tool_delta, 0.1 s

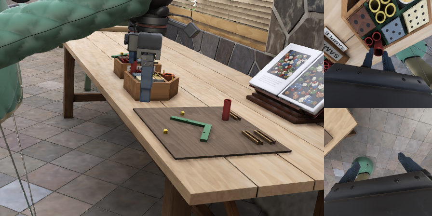R -12 233 869, 0 100 0, -1 0 -100, 110. L -98 387 1920, -1 100 0, -44 0 -90, 26. Camera 1310, 3 30 95, 100 -9 0

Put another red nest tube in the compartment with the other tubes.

L504506529500500500494
